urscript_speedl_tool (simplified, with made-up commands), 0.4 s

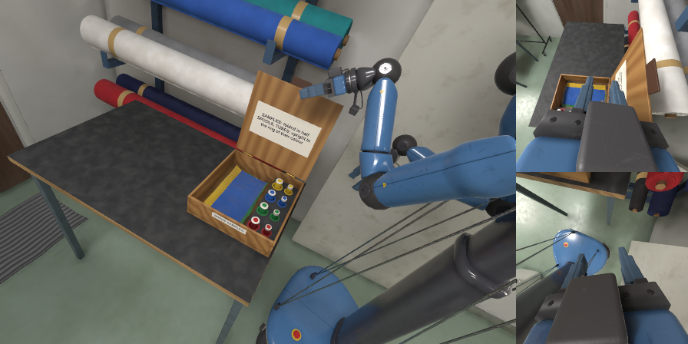R 543 608 705, -35 94 2, 6 0 100, 60. L 223 306 732, -77 57 28, 44 16 88, 32. Base. Camera 753, 15 67 73, 97 -22 0

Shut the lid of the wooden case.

right: speedl(in_tool([0.000, 0.000, 0.000, 0.00, 0.00, 0.00]), a=5)
right: rq_move(93)
left: speedl(in_tool([0.034, -0.016, 0.052, 0.10, 0.00, -0.06]), a=5)
left: rq_move(168)
set_base([-0.054, 0.045, -0.130])
